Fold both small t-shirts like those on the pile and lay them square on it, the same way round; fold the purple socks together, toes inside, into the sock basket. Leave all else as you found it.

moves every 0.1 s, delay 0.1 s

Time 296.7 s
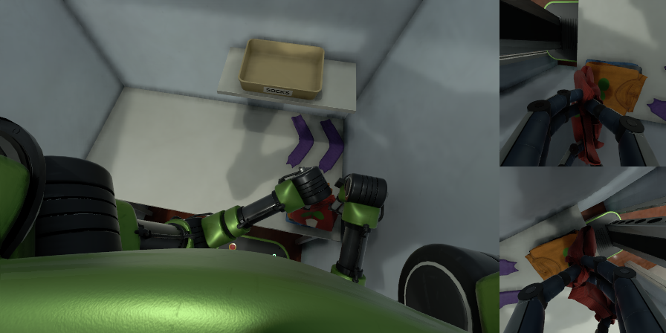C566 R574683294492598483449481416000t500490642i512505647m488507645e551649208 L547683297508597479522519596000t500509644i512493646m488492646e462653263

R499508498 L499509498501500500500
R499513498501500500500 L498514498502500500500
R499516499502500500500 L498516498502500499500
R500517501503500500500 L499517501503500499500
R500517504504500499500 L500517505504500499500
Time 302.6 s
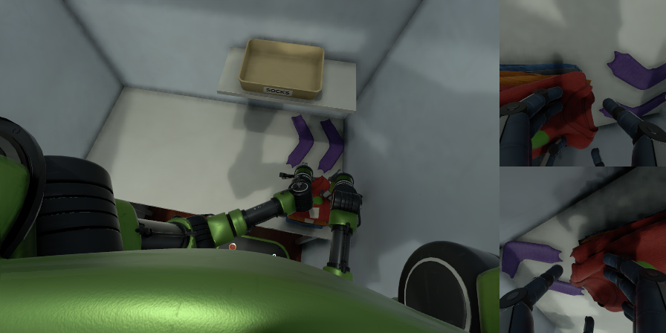C566 R584715323500595530449526418056t500463646i512536647m488536647e550650211 L555715329518595526521471593056t500537646i512464647m488464647e463653264

R502498503 L500498504
hold
R500499501
hold
hold
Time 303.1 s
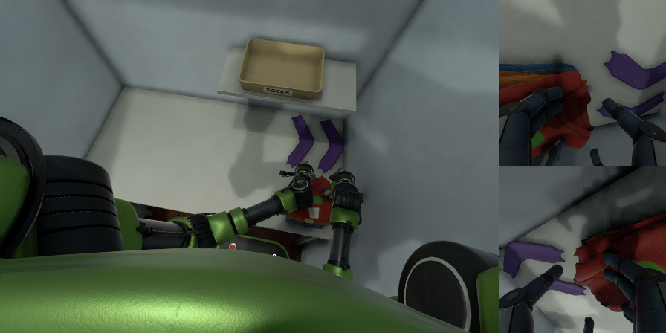C566 R584715324500595530449526418056t500463646i512536647m488536647e550650212 L555714330518595526521471593056t500537646i512464647m488464647e464652265

R499493500498500500500 L498490499498500501500
R498486500496500500500 L497481498495500501500
R498479501494500501500 L495474499492500501500
R497476500492500501500 L491472500490500502500
R498474502492500502500 L486471503490499502500
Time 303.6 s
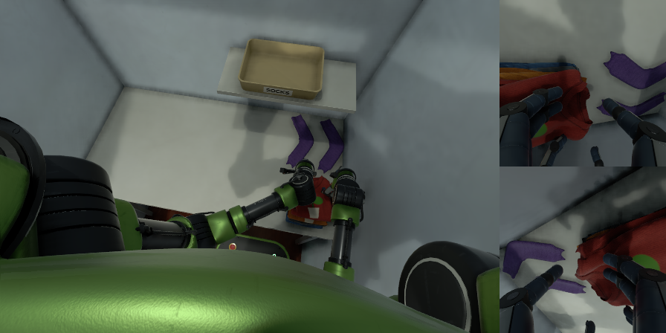C566 R584710324500597524449521417056t500463646i512536647m488536647e551650213 L554708330516597519522477595056t500537646i512464647m488464647e464652265

R499474505492501501500 L481471505490499502500
R500474511492501501500 L474473508490498502500
R501475516493502501500 L468476510490498502500
R502476521493502501500 L463480512491498501500
R503479523493502501500 L460484514491499501500
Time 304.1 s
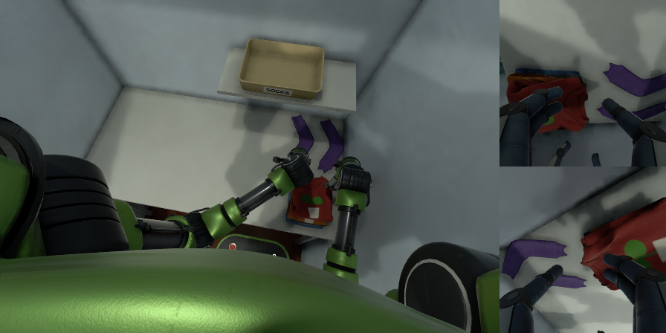C566 R585700328498599514447511416056t500463646i512536647m488536647e554652222 L544698333514599506520492598056t500537646i512464647m488464647e461653266

R503482523494501500500 L461488514493499501500
R503486521495501500500 L464492512494499502500
R502491514 L475496508496499501500
R501495507 L486498504
hold
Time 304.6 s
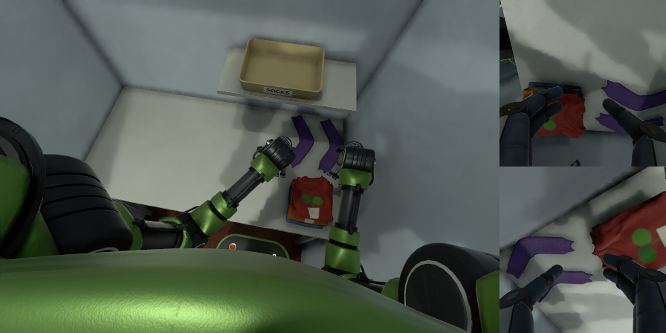C566 R586695335498600508446505416056t500463646i512536647m488536647e557654233 L532695337512599498519500598056t500537646i512464647m488464647e457653264

hold
hold
B501501500
B508506500
B520514500
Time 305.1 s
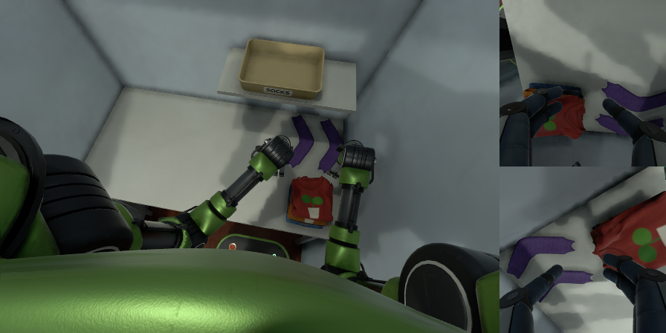C566 R586695336498600508446506416056t500463646i512536647m488536647e557654235 L531695338512599498518500598056t500537646i512464647m488464647e457653266

B532522499
B536526499
B533524500
B522516500
hold
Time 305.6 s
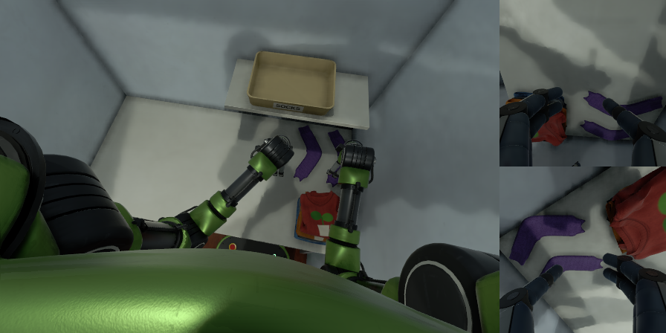C567 R586695335498600507446505416056t500463646i512536647m488536647e559654230 L532695336513599497518501598056t500537646i512464647m488464647e459653261

hold
hold
hold
hold
R497501507499500500500
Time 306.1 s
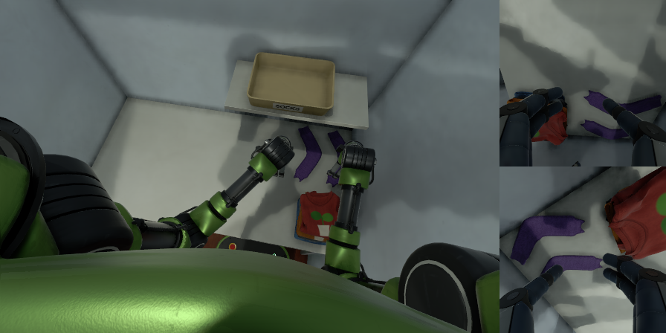C566 R585695337498600508446506416056t500463646i512536647m488536647e556654236 L531694338512599498518500598056t500537646i512464647m488464647e456653267

hold
hold
hold
hold
hold
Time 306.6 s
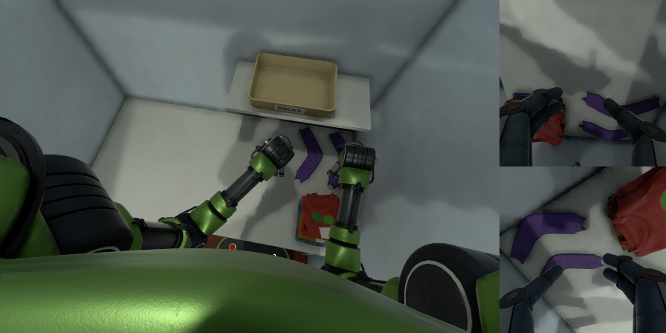C566 R586694335498600508446505416056t500463646i512536647m488536647e557654233 L531695337512599498518500598056t500537646i512464647m488464647e457653265

hold
hold
R493502502t500507500i500493500m500493500 L489500501500497500500
R488503503499501500500t500502500i500499500m500499500 L479500500500495501500
R482506504498502499500t500509498i500493499m500493499 L467501500500492501500
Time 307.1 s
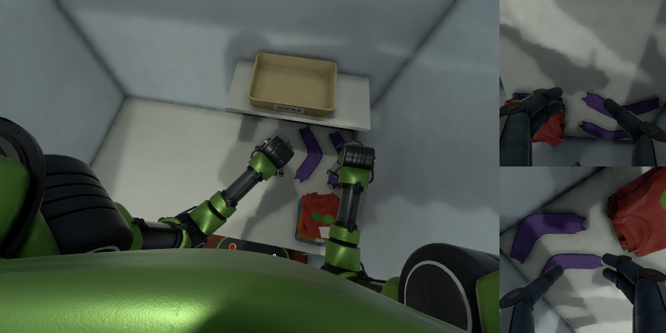C566 R584695336498600507446505416049t500467646i512533647m488533647e557654234 L529695337512599498516500599056t500537646i512464647m488464647e456653264

R478508506498502499500t500504500i500497500m500496500 L460501501500490502500
R476511507498502499500t500505500i500495500m500495500 L454501503500488502500
R475513509498502499500t500503500i500495500m500495500 L450502504499487503500
R476515509497502499500t500503500i500495500m500495500 L446503505499486503500
R476517509497503500500t500509497i500493498m500493498 L443502505500485503500
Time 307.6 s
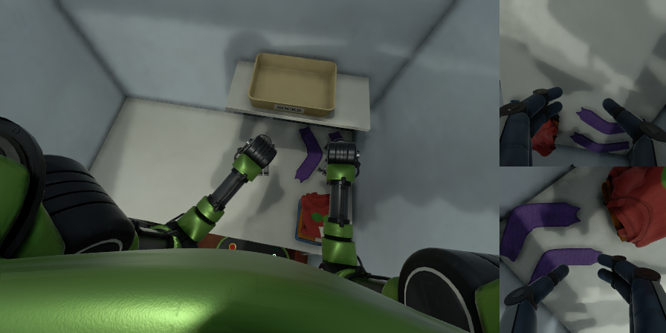C566 R576700340499600504443503418037t500473645i512527647m488527647e558654237 L511696339510600499500501600056t500537646i512464647m488464647e450654258

R478519507497503500500t500501500i500498500m500498500 L441503504500485503500
R480521505497503500500t500506499i500495499m500495499 L439502504500484503500
R482522504498502499500t500497502i500501501m500502501 L439502504500484503500
R484523503 L438502504499484503500
R486525503t500496501 L439502504500484503500
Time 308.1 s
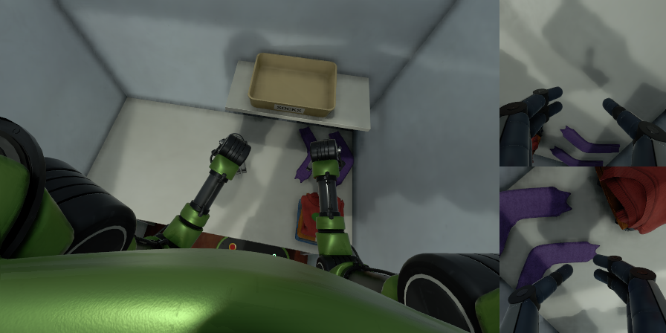C566 R568708342500600500441500420031t500476645i512524646m488524646e558654241 L487697341507600500478501598056t500537646i512464647m488464647e445653250

R488526502m500501500 L440502505500484504500
R490527502 L443503504500485504500
R491528501 L445502504500486504500
R493527501 L449502504500487503500
R495526500 L453502503500488503500
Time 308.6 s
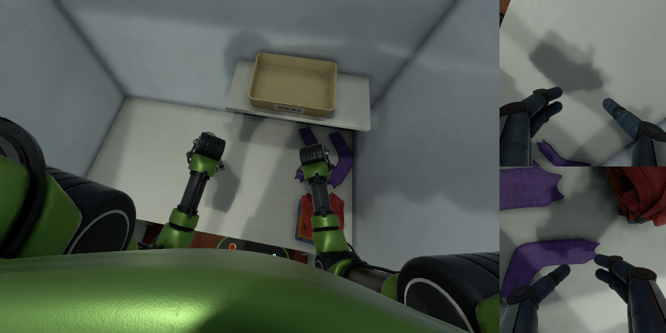C566 R564720343500600500440500420034t500474646i512524647m488525646e558654243 L464698344503600500459501591056t500537646i512464647m488464647e446653245

R496523500 L459502503499489502500
R498520499 L465501502500491502500
R499513499 L477500501500494502500
hold
L496500499
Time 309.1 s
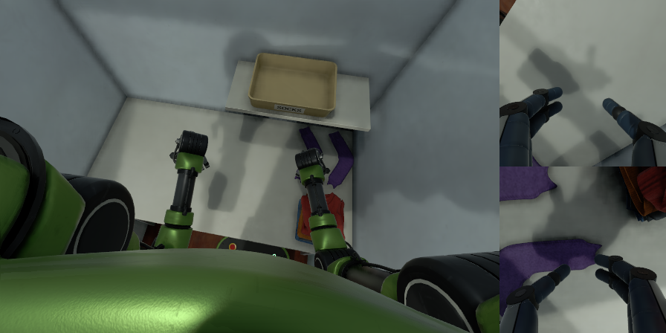C566 R563727343500600500441500420034t500474646i512524647m488525646e558653245 L451698345500600500448500586056t500537646i512464647m488464647e448653245

R500500499
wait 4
L501499499
hold
hold
hold
R500513499
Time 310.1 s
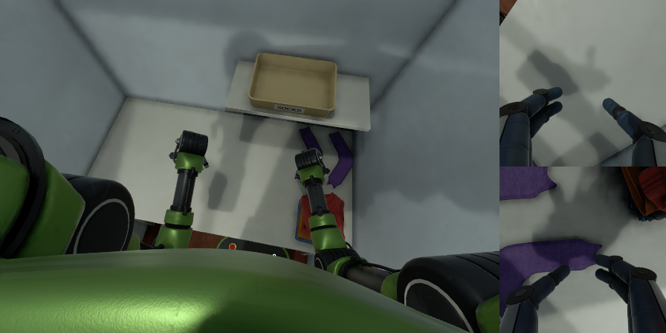C566 R563727343500600500441500420034t500474646i512524647m488525646e558653245 L451699345500600500448500586056t500537646i512464647m488464647e448653245

R500525499
R500527499
R500520500500500500500
R500512499
R500507499
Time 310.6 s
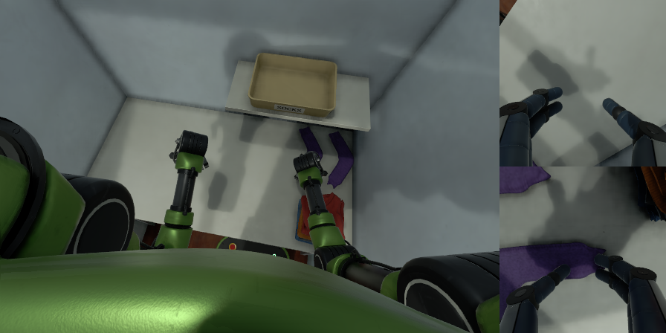C566 R563735343500600500440500420034t500474646i512524647m488525646e558653247 L451699345500600500448500586056t500537646i512464647m488464647e448653245

R500504499
hold
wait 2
R500500499
R500501499
hold
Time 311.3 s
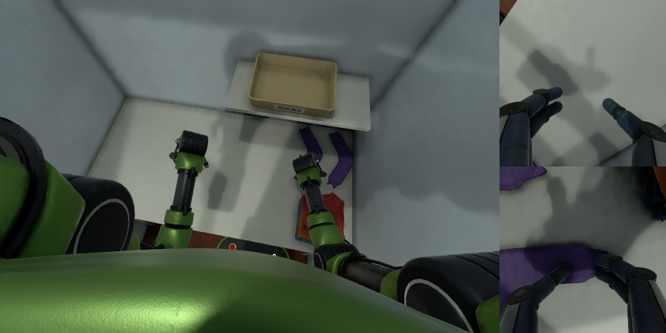C566 R563737343500600500440500420034t500474645i512524647m488525646e558653247 L451699345500600500448500586056t500537646i512464647m488464647e448653245

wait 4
R501500499
hold
hold
R500501499
hold
hold
hold
Rt500501500i500499500m500499500
R501501500t500505500i500495500m500496500
hold
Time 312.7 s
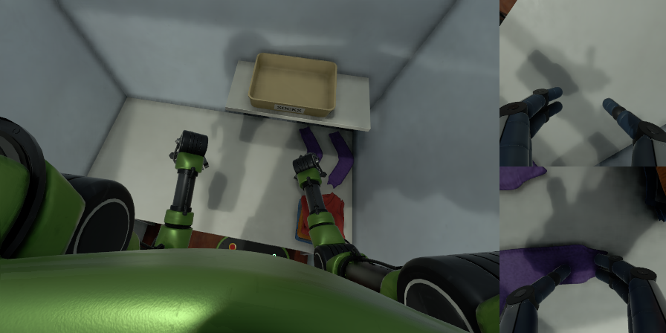C566 R563737344500600500440500420033t500474645i512524646m488525646e558653248 L451699345500600500448500586056t500537646i512464647m488464647e448653245

R502501501i500495500m500496500
R502501501t500505500i500495500m500496500
R502501501i500495500m500496500
R502501502t500504500i500495500m500496500
R502501502t500504500i500495500m500496500
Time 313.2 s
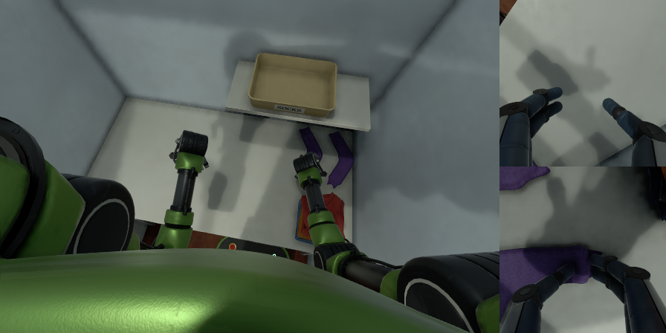C566 R564737344500600500440500420019t500481645i512517647m488519646e558653249 L451699345500600500448500586056t500537646i512464647m488464647e448653245

R502501501t500504500i500495500m500496500
R502501501t500504500i500495500m500496500
Rt500504500i500495500m500496500
R501501500t500504500i500495500m500496500
Rt500504500i500495500m500496500
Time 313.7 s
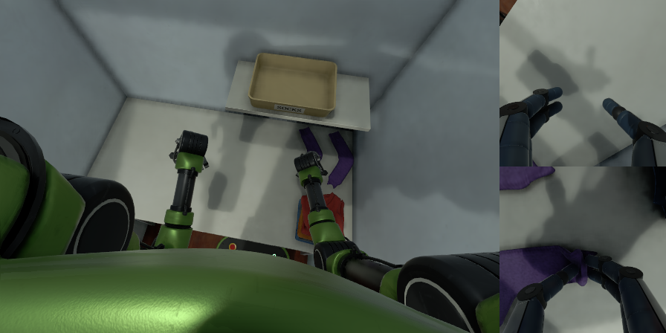C566 R565737345500600500440500420008t500487645i512510647m488513646e558653250 L451699345500600500448500586056t500537646i512464647m488464647e448653245

Rt500504500i500495500m500496500
Rt500504500i500495500m500496500
Rt500504500i500495500m500496500
Rt500504500i500495500m500496500
Rt500504500m500495500
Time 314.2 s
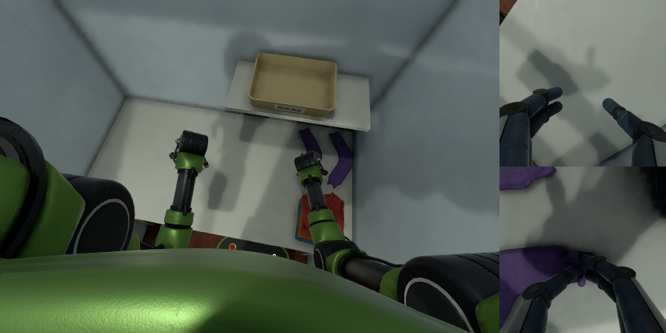C566 R565737346500600500440500420000t500491645i512505647m488508647e558653250 L451699345500600500448500586056t500537646i512464647m488464647e448653245

Rt500500499i500498499m500495500
Rm500494500
Rm500494500
Rt500512496i500490496m500492496
Rt500522489i500482491m500485491
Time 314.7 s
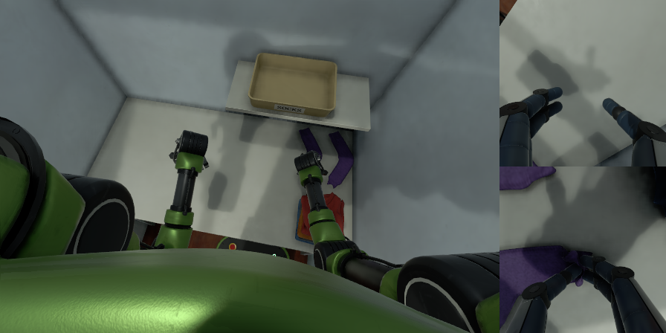C566 R565737346500600500440500420000t500491645i512503647m488503647e558653250 L451699345500600500448500586056t500537646i512464647m488464647e448653245

Rt500530482i500476486m500479486
Rm500479487
hold
R500498498i500477487
R499491498t500527483
R499482497
R498474497
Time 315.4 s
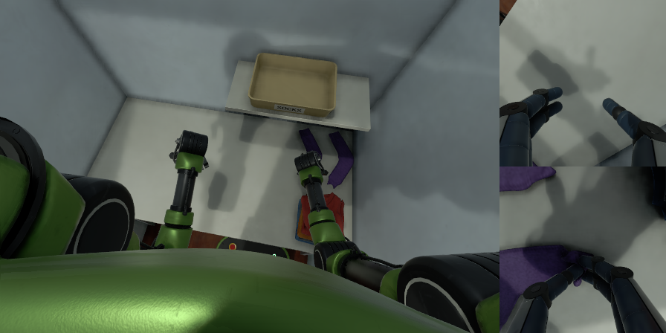C566 R564735345500600500440500420000t500492645i512503647m488503646e558653249 L451699345500600500448500586056t500537646i512464647m488464647e448653245

R497468497
R496464497
R495462497
R494459497
R493457498
